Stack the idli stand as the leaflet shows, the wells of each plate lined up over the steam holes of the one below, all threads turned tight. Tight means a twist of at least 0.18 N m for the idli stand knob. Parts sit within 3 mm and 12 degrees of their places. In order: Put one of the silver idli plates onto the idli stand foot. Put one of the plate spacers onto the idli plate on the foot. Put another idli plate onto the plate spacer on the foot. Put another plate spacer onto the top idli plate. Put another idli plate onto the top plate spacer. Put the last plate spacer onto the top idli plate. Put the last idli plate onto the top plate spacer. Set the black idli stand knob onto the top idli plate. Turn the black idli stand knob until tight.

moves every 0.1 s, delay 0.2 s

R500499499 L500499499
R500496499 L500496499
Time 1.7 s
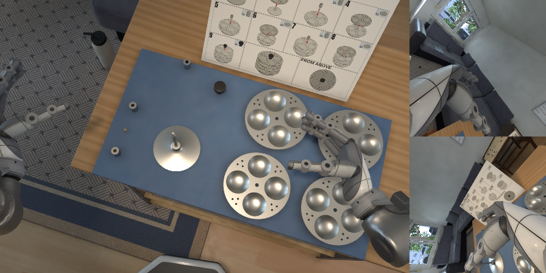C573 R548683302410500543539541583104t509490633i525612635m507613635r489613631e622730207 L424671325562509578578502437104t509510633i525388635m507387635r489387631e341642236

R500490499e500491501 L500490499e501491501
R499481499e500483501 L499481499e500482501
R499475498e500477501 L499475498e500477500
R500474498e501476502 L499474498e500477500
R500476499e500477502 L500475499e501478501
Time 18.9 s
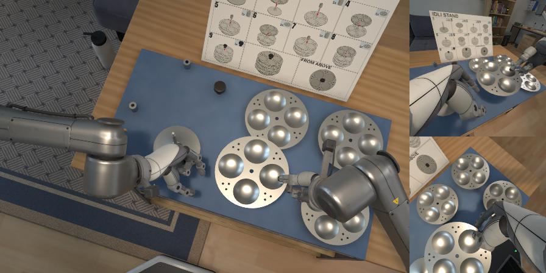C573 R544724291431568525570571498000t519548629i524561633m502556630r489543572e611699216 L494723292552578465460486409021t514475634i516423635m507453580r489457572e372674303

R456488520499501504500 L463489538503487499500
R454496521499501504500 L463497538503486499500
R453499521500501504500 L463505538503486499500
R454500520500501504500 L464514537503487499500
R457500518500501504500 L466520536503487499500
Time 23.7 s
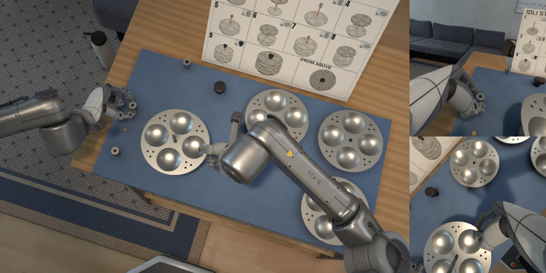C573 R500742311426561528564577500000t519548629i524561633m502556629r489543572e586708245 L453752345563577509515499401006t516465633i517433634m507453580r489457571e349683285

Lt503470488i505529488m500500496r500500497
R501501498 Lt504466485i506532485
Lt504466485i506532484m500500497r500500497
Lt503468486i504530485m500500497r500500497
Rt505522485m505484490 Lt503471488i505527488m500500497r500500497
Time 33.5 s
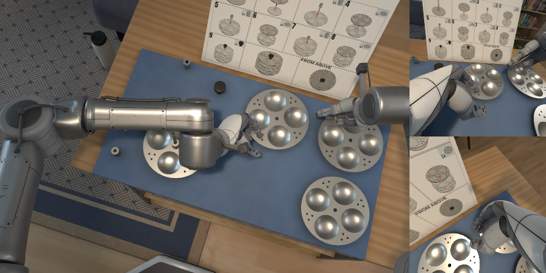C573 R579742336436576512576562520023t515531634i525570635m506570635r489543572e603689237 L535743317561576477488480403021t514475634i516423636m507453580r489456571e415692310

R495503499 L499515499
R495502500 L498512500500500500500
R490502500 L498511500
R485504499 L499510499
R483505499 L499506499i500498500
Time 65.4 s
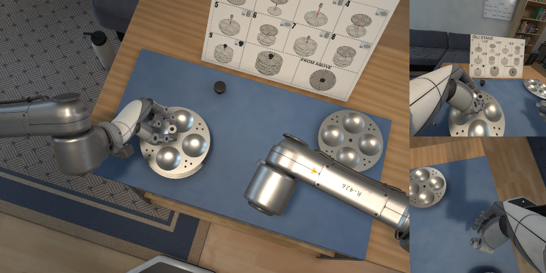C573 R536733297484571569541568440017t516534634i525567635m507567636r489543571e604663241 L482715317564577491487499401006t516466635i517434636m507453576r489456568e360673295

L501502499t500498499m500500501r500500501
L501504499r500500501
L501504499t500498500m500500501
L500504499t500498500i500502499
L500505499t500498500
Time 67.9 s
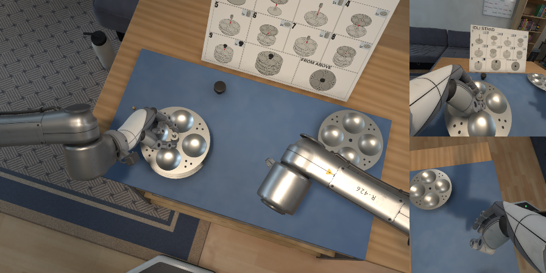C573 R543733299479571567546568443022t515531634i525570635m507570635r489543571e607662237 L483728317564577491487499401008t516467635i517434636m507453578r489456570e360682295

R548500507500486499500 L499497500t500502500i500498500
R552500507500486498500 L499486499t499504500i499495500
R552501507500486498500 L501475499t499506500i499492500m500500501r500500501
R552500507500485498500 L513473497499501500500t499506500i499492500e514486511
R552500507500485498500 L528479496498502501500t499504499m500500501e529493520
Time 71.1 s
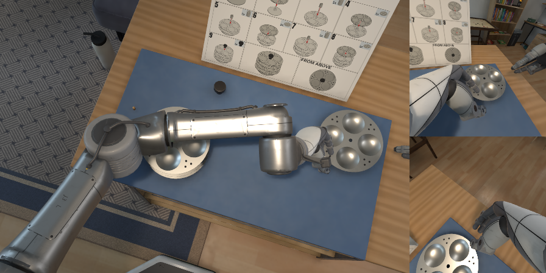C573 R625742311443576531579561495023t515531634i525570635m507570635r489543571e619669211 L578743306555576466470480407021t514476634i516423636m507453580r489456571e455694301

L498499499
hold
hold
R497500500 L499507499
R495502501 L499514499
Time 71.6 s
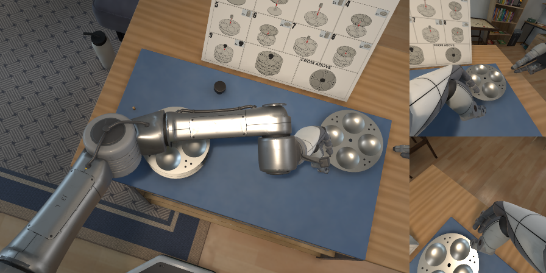C573 R624742312443576531579561495023t515531634i525570635m507570635r489543571e619668212 L578743306555576466470480407021t514476634i516423636m507453580r489456571e454694302

R495502501 L499515499e502513494
R495502501 L498512500
R490502502 L498510499
R486504503 L499510499i500499500
R484504504e497501508 L499506499
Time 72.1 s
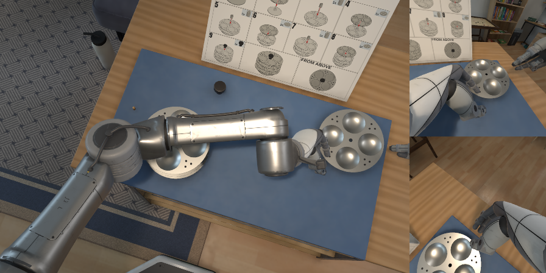C573 R622743312443576531579561495023t515531634i525570635m507570635r489543571e619669212 L578750307555576466470480407021t514476634i516424636m507453580r489456571e455698300

R485504504e497502510 L499502499
R485503504e497503508 Li499497500
R487502504e497503507 Li499496500
R491501502
Li499495501
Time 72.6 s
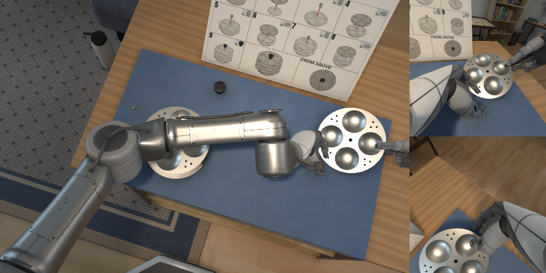C573 R615746315443576531579561495023t515531634i525570635m507570635r489543571e618669215 L577752307555576466470480407020t514476634i517426635m507453580r489456571e455700300

Li499494501
hold
Li499494501
Li498493501
Rt503518498i500489498m499487496
Rt506532489i498484494m499484492 Li498493502
Rt508537481i498484494m499485492 Li498492502
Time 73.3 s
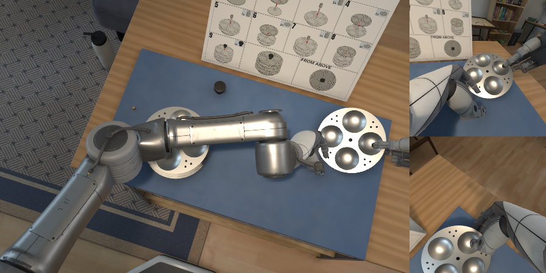C573 R613746315443576531579561495022t515532634i525570635m507570635r489543571e618669215 L577752306555576466470480407020t514476634i517425635m507453580r489456571e455700300

Rt508535477i497485493m499486491
Rt508534476i497485493m499486491
Rt508534475 Li499492501
hold
Ri499484492
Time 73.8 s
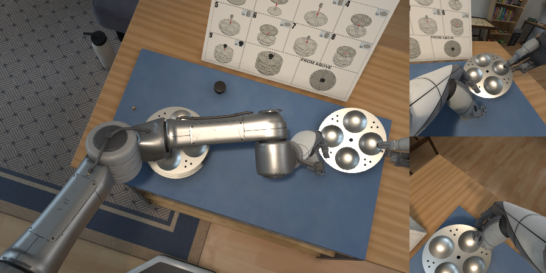C573 R613746315443576531579561496000t519549630i523561632m504560631r489543571e618670216 L578751306555576466470480407021t514476634i516425636m507453580r489456571e455700299

Rt507533476 Li498492500
Li498491500
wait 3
L495489499
R500497499500500501500 L491474499i497492501
R497489499499500505500 L485460502501498504500i498497500
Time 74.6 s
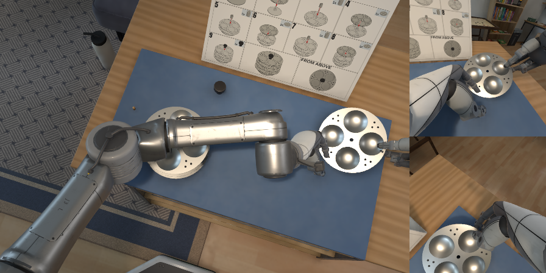C573 R613746315443576531579561496000t519549629i524561632m504560630r489543571e618670215 L578751306555576466470480407021t514476634i517423635m507453580r489456571e455700299

R492480498498501509500 L478453506503495508500i501505499
R477474496499504508500 L472454513504494511500i502507499
R461473494500507505500 L468461520503493512500i501506500
R450475493501508503500 L463469527503493512500
R447479492500509503500 L461476531504494511500i500502500e486478508
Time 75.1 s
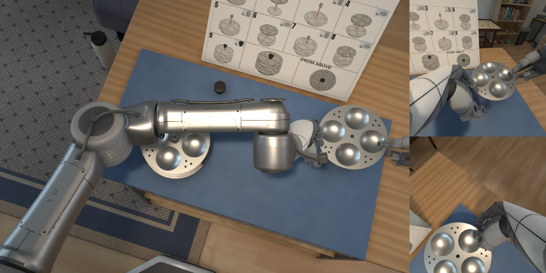C573 R609740315437571531573568492000t519550629i524563632m504559630r489543571e618668214 L569733310549582472478481404023t514476634i516420635m507453580r489456571e450686306

R446480492500509503500 L460480533504494511500
R446480492500508503500 L460481533503493512500
R445480492500508503500 L460481533504493512500
R445480492500509504500 L461480533504493512500
R445480492500509503500 L460481533504493512500
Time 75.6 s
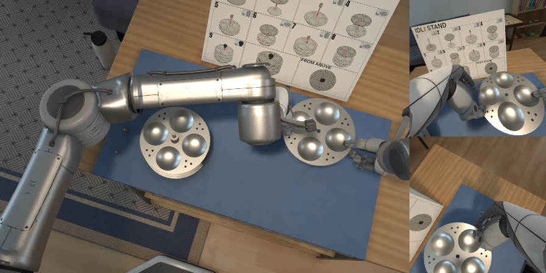C573 R582728311440568542568571481000t519550629i524563632m504559630r489543571e619660212 L548722327535592483494484401021t514476634i516423635m507453580r489456571e441672311

R445480492500508503500e491490520 L460481533504493511500
R444482493500508503500e488490525 L460484534504493511500
R445484492500508503500 L461490533504493512500
R443486492501508503500 L465504529504493511500
R443489492501509503500 L471518524504494510500
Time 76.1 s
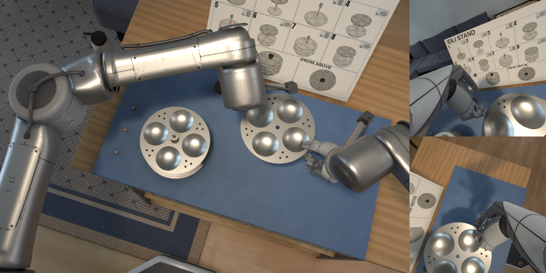C573 R554718308445565553560574471000t519550629i524563632m504559630r489543571e615654221 L527713345517598493509491401021t514476634i516423635m507453580r489456571e433660313

R443494492500509503500 L478529518503495508500
R442497492500508503500 L485532512502496506500
R442499492500508503500e468498541 L491531506
R443499492500509503500 L495525502501499501500
R444499491500509503500 L497514500
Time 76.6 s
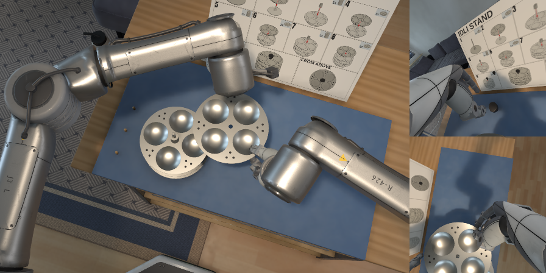C573 R524714304452562562551577462000t519550629i524563632m504559630r489543571e604652239 L513723358501600499520499402021t514476634i516423635m507453580r489456571e432662313

R446500491501508502500
R455500493501506502500 L499499499
R466500495500505502500
R481499496
hold
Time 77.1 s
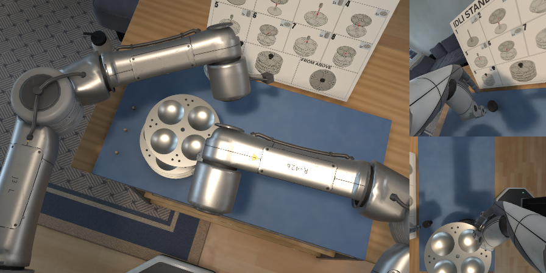C573 R496714301460560569542579456000t519550629i524563632m504559630r489543571e583651259 L511730358500600500521500402021t514476634i516423635m507453580r489456571e432666313

hold
hold
hold
hold
R500499499
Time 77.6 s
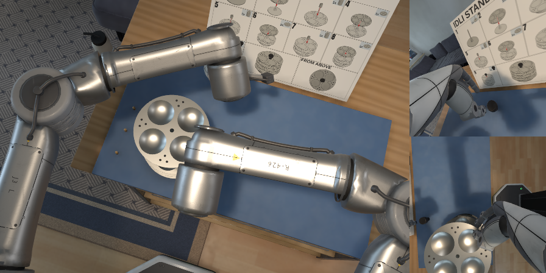C573 R492714300461560570540579454000t519550629i524563632m504559630r489543571e579651262 L512730358500600500521500402021t514476634i516423635m507453580r489456571e432666313

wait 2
R500499499501501500500 Li500498500m499500501
Lt499508502i501489502m499499511
Lt497520502i503478502m498485537
Lt495528500i507472500m498461550
Lt496525497i506479498m500439539
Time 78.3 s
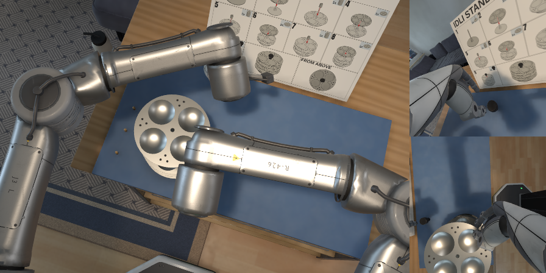C573 R492714300461560570540579454000t519550629i524563632m504559630r489543571e579651262 L511730358500600500521500402025t514478635i516419636m506453583r489456571e432666313

Lt498515497i506487497m502455516
Lm502474502
Li502497499m501490500
hold
R499502499500500499500 L500504499t500497500i500500499m500507500
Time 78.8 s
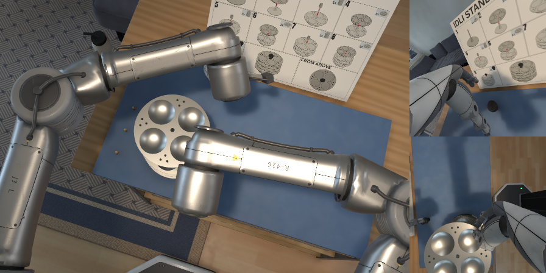C573 R492714300461560570540579454000t519550629i524563632m504559630r489543571e579651262 L511730358500600500521500402101t509509633i525391636m506393635r489456571e432666313

R498506499500502496500 L500512498t501494501i500504500m500512500
R498509499500503495500 L500518498t501491500i500507499m500512500
R498511500 L500519498t502490500i501504498m500509500
R499511499500501499500 L500514498t502490500i501503498m500509500
R500510498 Lt502490500i500504499m500510500
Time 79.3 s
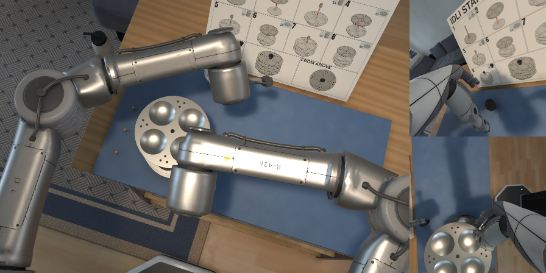C573 R492717300465562571542577453000t519550629i524563632m504559630r489543571e576651264 L512735358500600500521500402089t510504634i525397637m507399635r489456571e433668313

R500508498 L500500499t502490500i500507500m500511500
R500506498 Lt502489500i500510500m500511500
R500506499 Lt502489500i500510500m500505500
R500506499 Lt501497500i500511500m500504500
R500504499 Lt500498500i500505500
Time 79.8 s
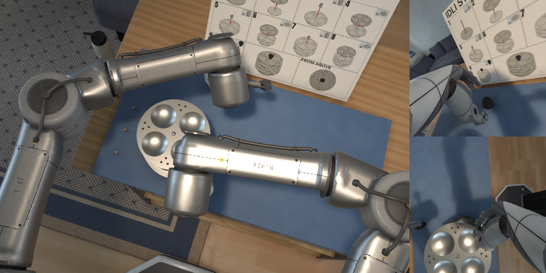C573 R491723300467562571543577452000t519550629i524563632m504559630r489543571e574655265 L512739358500600500521500402060t512487634i526407635m507415635r489456571e433670313

Lt500498500i500505500
Li500504500
Lt500494499m500504499r500500499
Lt500500501i500501500m501500500r501500500
R500501499 L500502498t500497500i500502500m500501500r501500500
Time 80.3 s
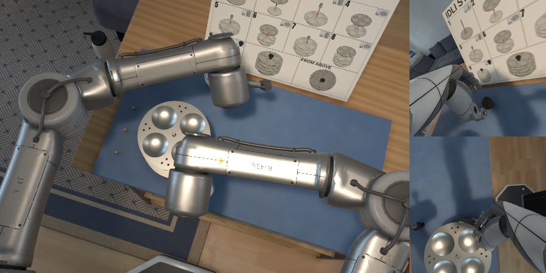C573 R491725300467562571543577452000t519550629i524563632m504559630r489543571e574656266 L512739358500600500521500402046t513481634i526418635m506419635r489456571e433670313

R500505499 L499508498t500501500i500499500m500498500r500500501
R499506499 L499513499i500499500m500499500
L500515499t500501500i500499500
L500515499
L499514499
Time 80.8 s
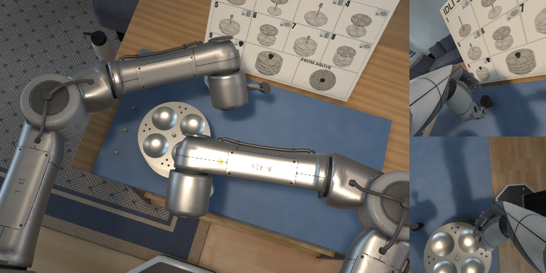C573 R491727300467562571543577452000t519550628i524563632m504559630r489543571e574657266 L512742358500600500521500402043t514479634i526419635m507420635r489456571e433672313

L499511498
L500505498
hold
hold
hold
